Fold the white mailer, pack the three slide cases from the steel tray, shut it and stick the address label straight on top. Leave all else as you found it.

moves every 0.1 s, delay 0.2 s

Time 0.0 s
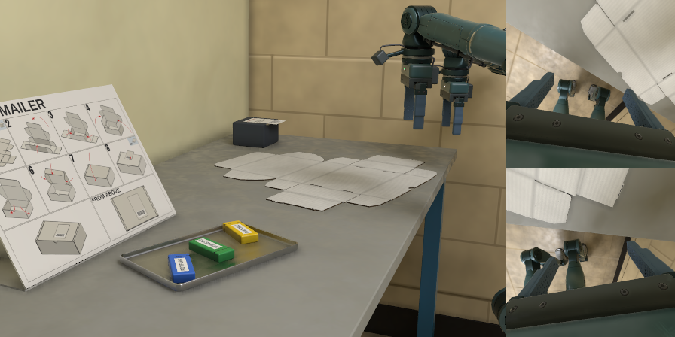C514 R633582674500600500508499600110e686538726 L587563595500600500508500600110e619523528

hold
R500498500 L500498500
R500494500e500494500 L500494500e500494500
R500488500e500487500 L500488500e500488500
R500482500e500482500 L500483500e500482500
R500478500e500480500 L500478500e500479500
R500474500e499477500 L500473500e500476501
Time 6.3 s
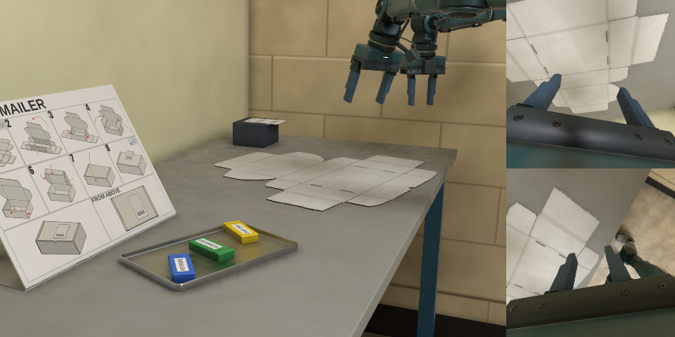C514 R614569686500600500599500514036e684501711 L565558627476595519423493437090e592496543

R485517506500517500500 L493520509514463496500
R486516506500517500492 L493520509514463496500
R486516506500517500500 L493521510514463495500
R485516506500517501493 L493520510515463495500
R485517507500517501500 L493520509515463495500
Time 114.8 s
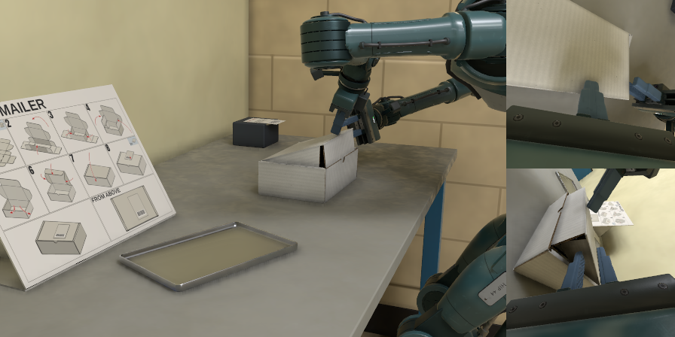C514 R559579652431513429471405511022e667547709 L549574625482588545540465585000e531517531

R524496525 L505519497e501508503
R514497515 L505522498
R505499505 L504520499
L503519499
L502517499
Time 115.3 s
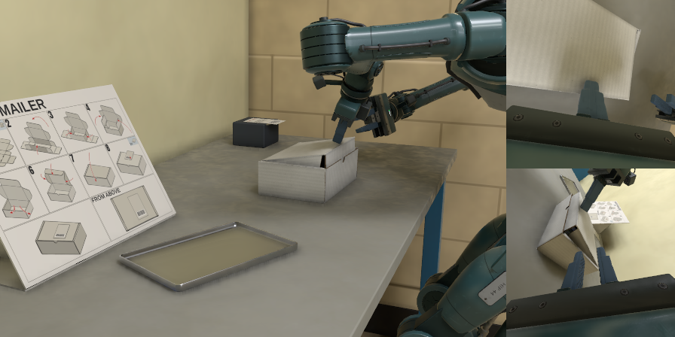C514 R570577663431513429471405511022e676539710 L551581624481588544540465585000e531521532

L502511499
hold
hold
hold
R496501513513495506504 L500482501
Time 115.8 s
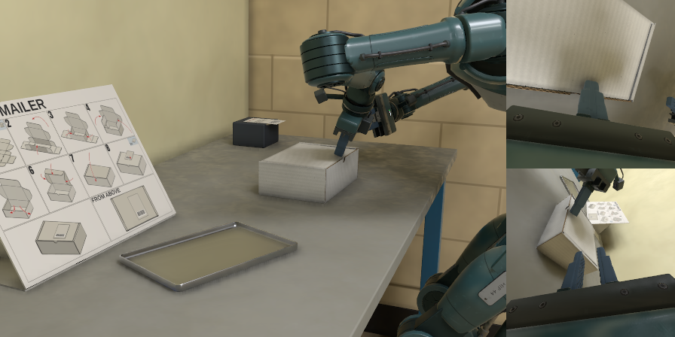C514 R570577663431513429471405511022e676539710 L552586624481588544540465585000e531524532

R492501527527489512500 L499462501e497474499
R490501534533487515500 L499451500
R491502534533487515500 L500450500
R490502533533487514500 L500448500
R490501534534487514500 L500449500
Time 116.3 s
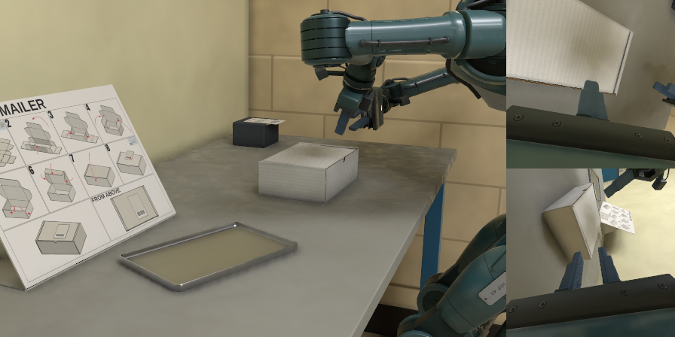C514 R566578676439533427491407465026e671537712 L552568624481588544540465585000e530513531

R489501535534487515500 L500467500
R489501536533488515500 L500488500
R489501536533488514500
R489501536533488514500
R488500536533487514500
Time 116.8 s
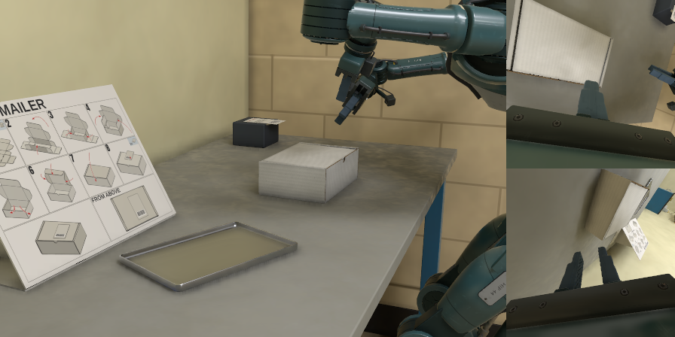C514 R561579695444559442525446420026e665535714 L552554624481588544540466585000e531506531

R488500537533487514500
R487499537533488515500
R487499537533488515500
R487498537533487515500
R487497538533487515500
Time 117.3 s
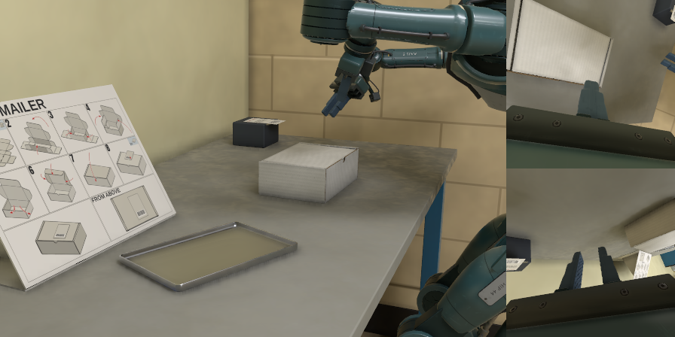C514 R555579715438572469552509415026e662534715 L552554624481588544540466585000e531506531

R487496537533488514500
R487496536533488514500
R487496537534487515500
R487496537534487515500
R487495536533488515500
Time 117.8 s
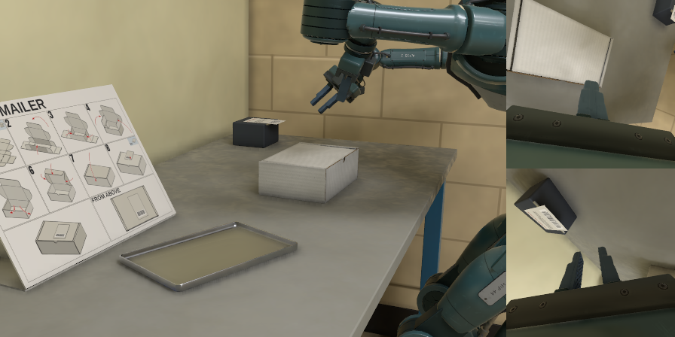C514 R548577735424565495559566454026e661536714 L552554624481588544540466585000e531506531

R488494533531489514500
R493496521520493508500
R497499507508497503500
hold
hold
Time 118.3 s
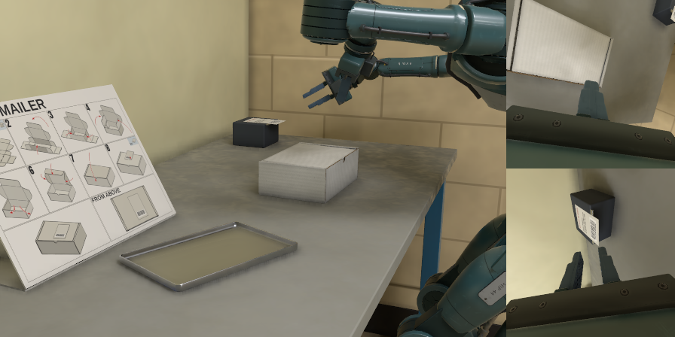C514 R544575748414550506550587496026e659541713 L552554624481588544540466585000e531506531

R491512499500503508500
R482525499499507517500
R478532498499509520500
R480529501499509519500
R480522503500506513500
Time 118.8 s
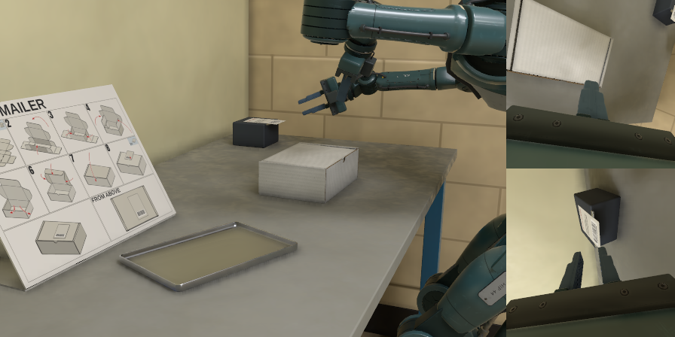C514 R537583747406533513532595493026e655554706 L552554624481588544540466585000e531506531

R478514504500504507500
R475504504
R476503503500500501474
R485501503
R494500501
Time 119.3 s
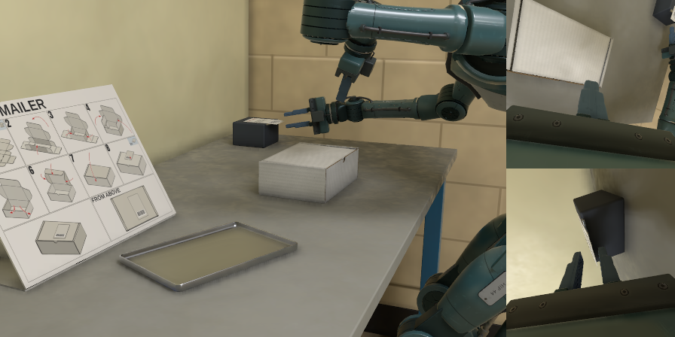C514 R525590749404520518519598491018e637565695 L552554624481588544540466585000e531506531

hold
hold
hold
R501500500
R501493499
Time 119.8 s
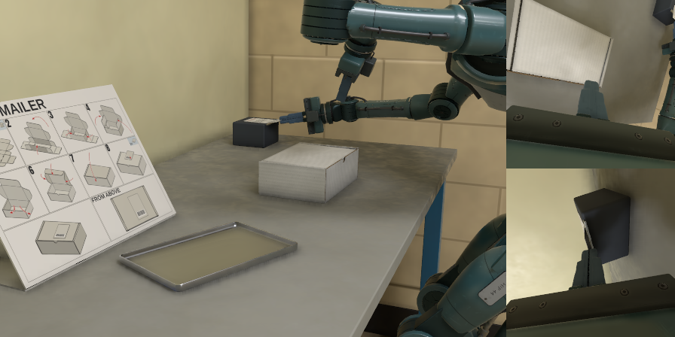C514 R524590749404520518519598491000e635565695 L552554624481588544540466585000e531506531

R501485499
R502477499
R502472499
R502468499
R502469498
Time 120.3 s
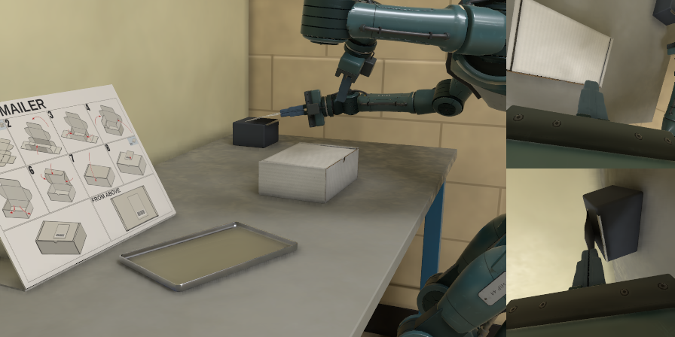C514 R525581749404520519519598491000e640561700 L552554624481588544540466585000e531506531

R502480499
hold
hold
hold
R501499494 L494501497498500499530
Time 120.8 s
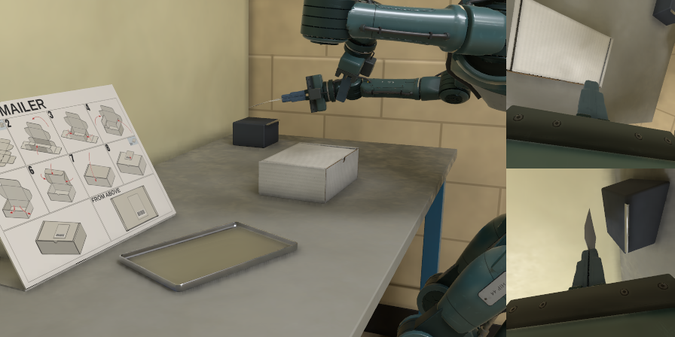C514 R525573749404520519519598491000e644555704 L552554624481588544540466585000e531506531

R501498488e510487510 L488502493496501498500e501496493
R502497485500500499500e512483512 L485503491496501498500
R501496484e509478513 L485504491496501499500
R501497483e507470516 L486504492495501499500
R501497483e503462517 L485503492495500498500
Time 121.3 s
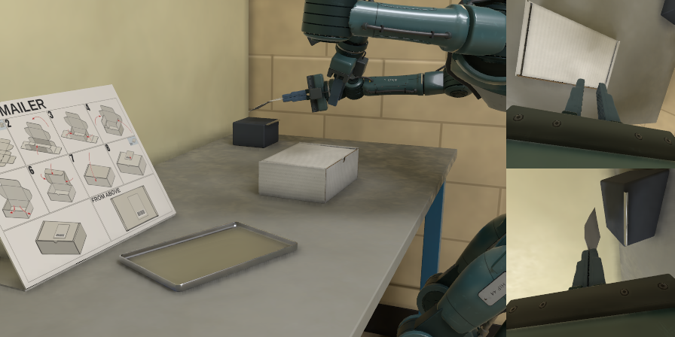C514 R525572743404520519519598491000e648549709 L546555621484590540540469586030e531505528

R504498484e501461515 L484503491495500498500
R506498476e501463512 L476505485493501498500
R508498465 L466508479489502496500
R509497457500501499500 L458510475487503495500
R509497452 L454511472486503495500
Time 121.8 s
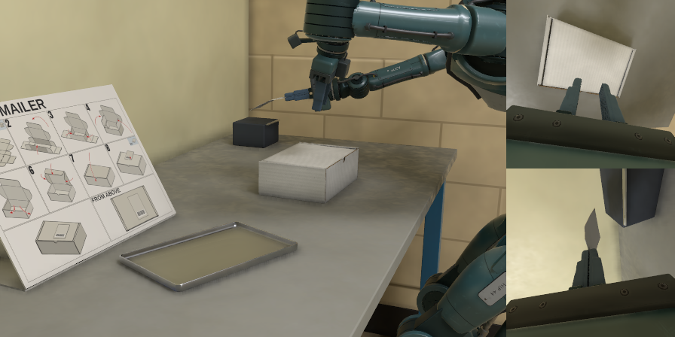C514 R527569731404519519518598491000e650530716 L534558614489596527541479589030e532506524

R509496448 L451511470485503494500
R509496447 L450511469484503494500
R508496447 L459509475487503495500
R508496447 L479505487493501498500
R508496446500500499500
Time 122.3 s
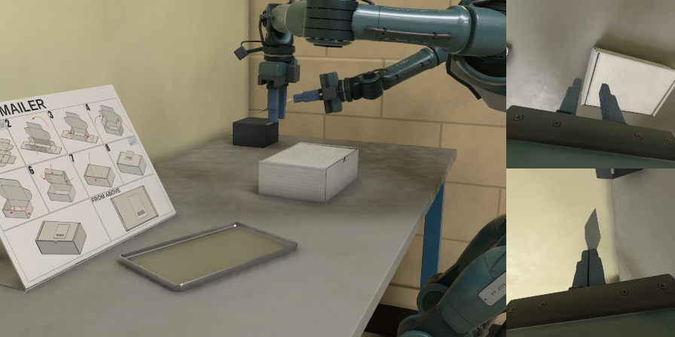C514 R532566704404520520518598491000e650526717 L509563600500600502545498589030e531508526

R509497446
R508498446 L500499501
R508500447
R508501447e468513489
R509502447e460508485
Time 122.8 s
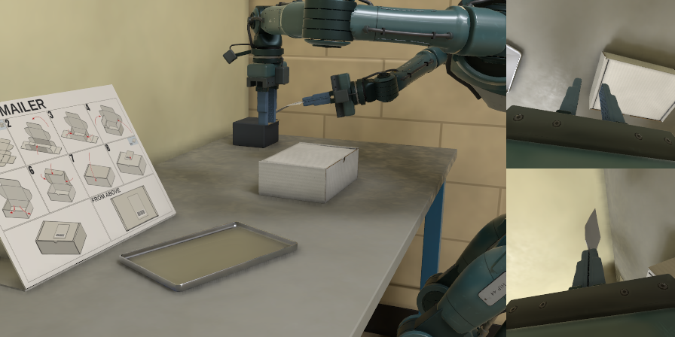C514 R536565675404521520519598491000e639530715 L508564599500600500545500590030e531507527

R508502447e451500481
R508502447500501500500e444495476
R508503448e445499469
R509504448e453511464
R509505448
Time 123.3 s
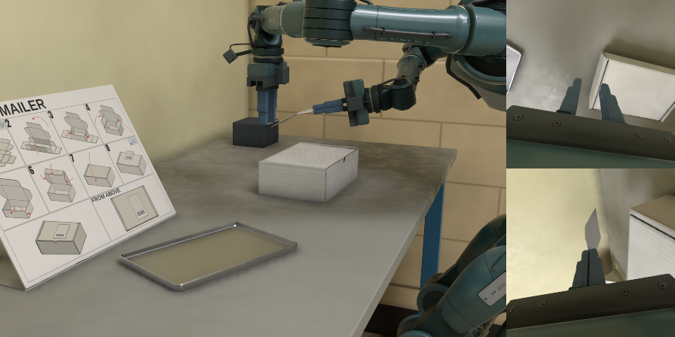C514 R540566646404520520519598491000e613531704 L508563599500600500545500590030e531507527

R508505447
R506504457
R504502478
hold
R500500500
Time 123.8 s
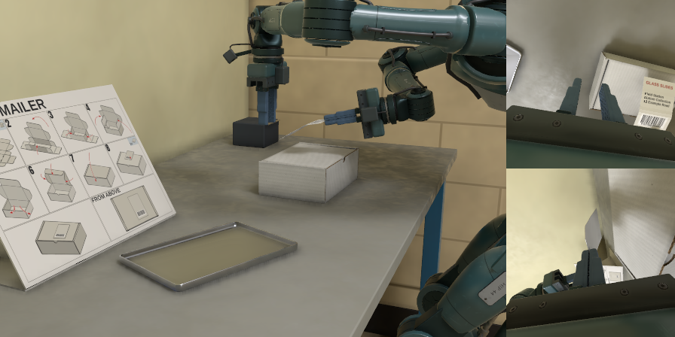C514 R543567624404520521519598490000e598541686 L508564599500600500545500590030e531507527

hold
R500505499501500500500
R501516499
R501523499500500500500 L506503510
R501520499 L518510531e498499525
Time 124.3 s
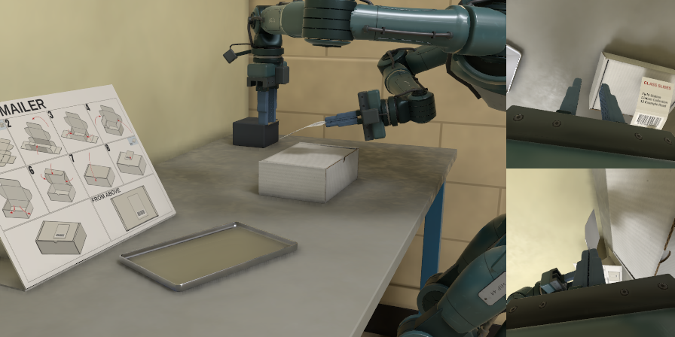C514 R544570623404520521518598491000e598542685 L508563599500600500545500590030e531507527

R502515499 L527515548
R504513499 L530517554
R505513498 L530518552
R504513498 L529520547
R504513498 L523525537
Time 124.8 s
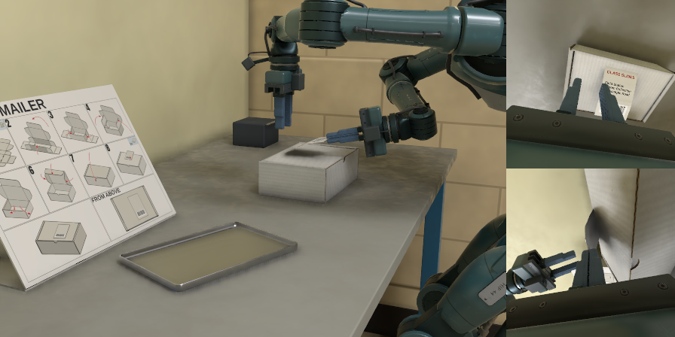C514 R545580622404520521518598491000e599547683 L523572624500600500544500590030e531510547

R504513498 L514534519e504514520
R503511498e502506497 L506536505
L502528500e501514502
L501517500
L501510500500501500500
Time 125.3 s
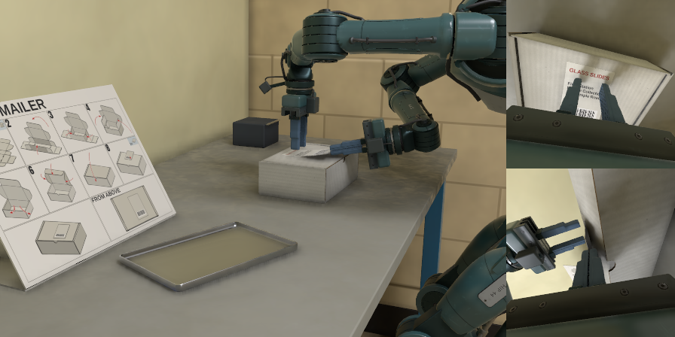C514 R547584621404520521518598491000e600550682 L528586631500600500544500590030e533517557

R500500501
hold
hold
R500499501500500500514
R502497501
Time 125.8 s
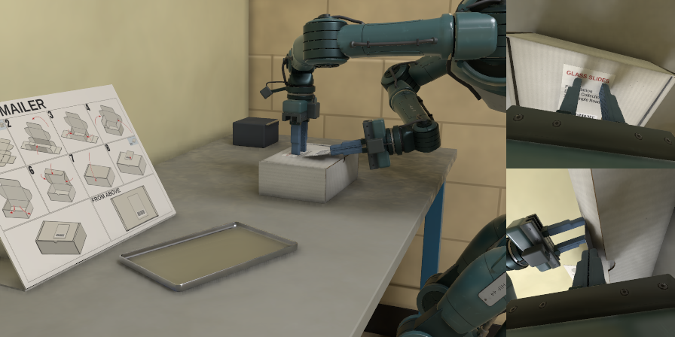C514 R547585621404520521518598491000e600550682 L529587631499600500545500589030e534518557

R511495499
R522494499500500499516 L500504499
R528492511 L503498498
R530488525 L508491496
R532485534 L517491492
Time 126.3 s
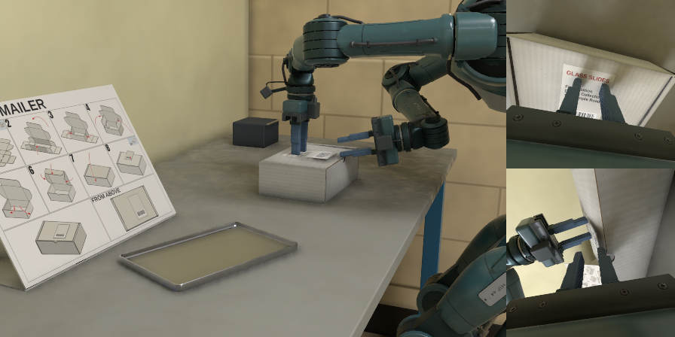C514 R555582623404521521519598491030e602550684 L529587631500600500545500589030e533518557

R532485536 L523497488
R531486537e540489537 L518507491
R529487535500501501500e553495537 L508512496
R519491522e538498523 L502509500
R507497507e515500508 L501502500
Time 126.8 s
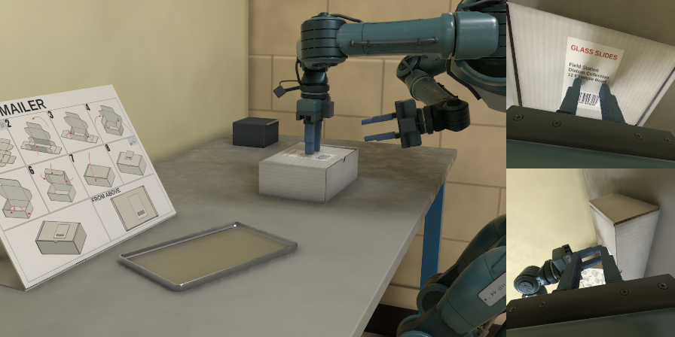C514 R572574641404521521519598490030e621544703 L537588627500600500545500589030e532518553

R500500500e502501501 L503496499
L507490497
L516491492
L523498489
L517508491
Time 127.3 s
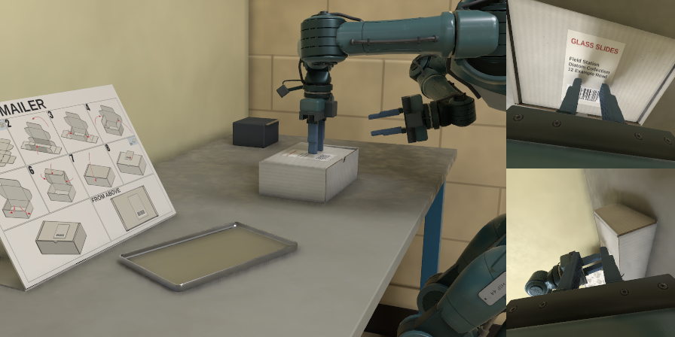C514 R574573643404520521519598491030e624544705 L541585625500600500545500589030e532516551

L508513496
L502510499
hold
hold
L500485493500500499540e498489492
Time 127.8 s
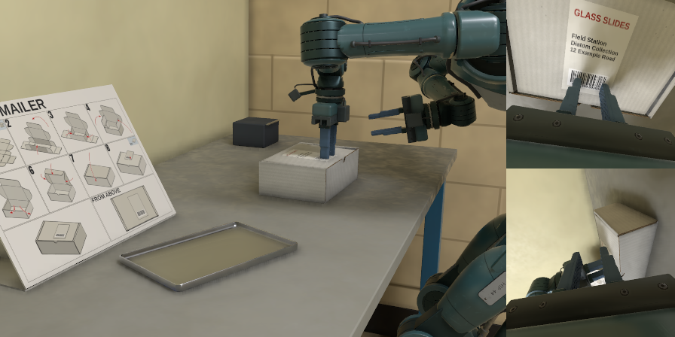C514 R574573643404520521518598491030e624544705 L545588623499600500545500589030e532518550

L498467484e496479482
L495456471e497475469
R500500500 L495457460e498478456
L494458454e502478451
L494460456
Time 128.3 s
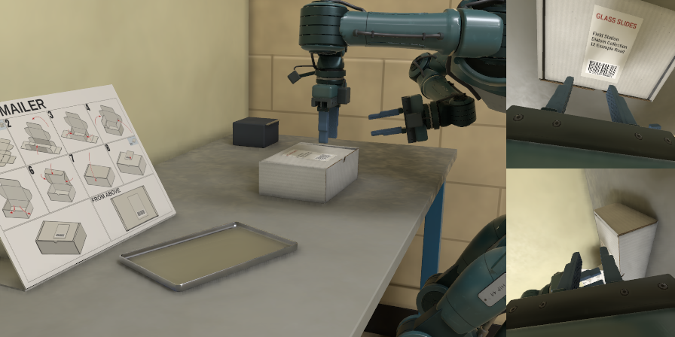C514 R573573643404520521518598491030e624545705 L543570609500600501545499589067e530509537

L497476472
L499490490
hold
hold
hold
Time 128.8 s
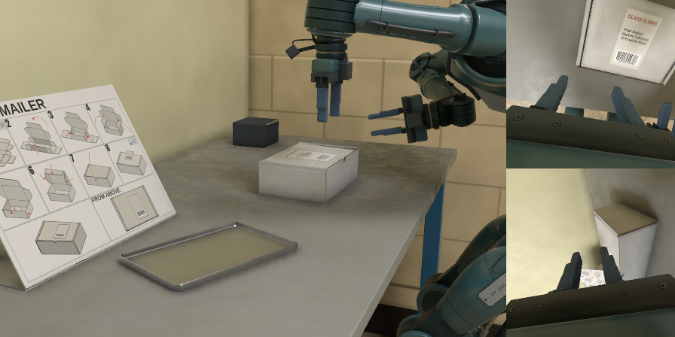C514 R573573643404520521518598491030e624545705 L542561599500600500545500589070e532504524

hold
hold
hold
hold
hold
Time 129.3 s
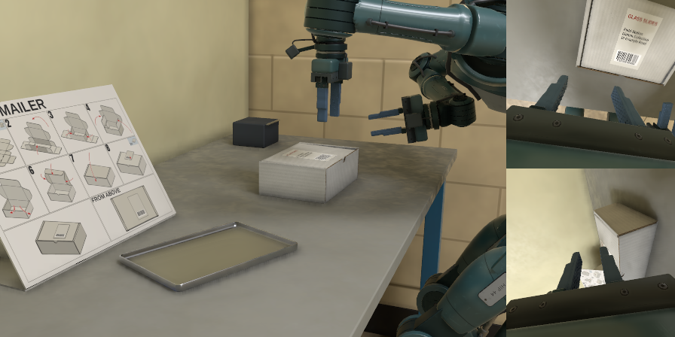C514 R573573643404520521518598491030e624545705 L542561599500600500545500589070e532504524

hold
hold
hold
hold
hold
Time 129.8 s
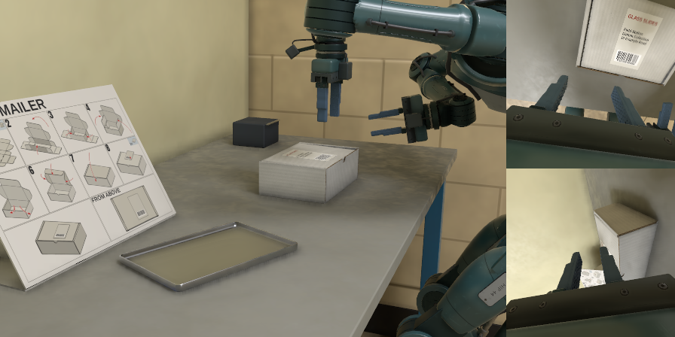C514 R573573643404520521518598491030e624545705 L542561599500600500545500589070e532504524

done
